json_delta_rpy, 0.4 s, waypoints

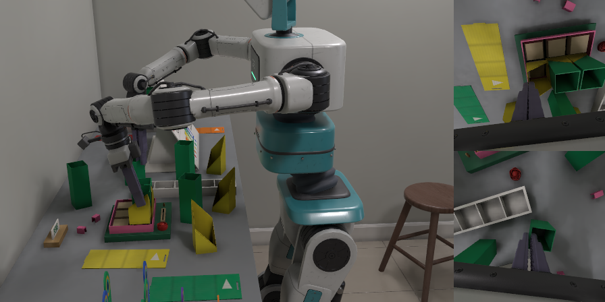R 492 -277 85, 0 0 -100, 90 -43 0, 6. L 460 93 108, -26 -1 -96, 3 -100 0, 0. Base. Camera 294 1431 719, -5 -94 -34, -100 6 -2

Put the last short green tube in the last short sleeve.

{"right": {"position": {"x": -0.3, "y": 0.0, "z": 0.2}, "rotation": {"roll": -0.2, "pitch": 0.4, "yaw": 0.0}, "grip": 0.00}, "left": {"position": {"x": -2.7, "y": 1.7, "z": -12.9}, "rotation": {"roll": -0.1, "pitch": -0.1, "yaw": -0.8}}, "base": {"forward": -0.1, "left": 0.0, "turn_left": 0.0}}
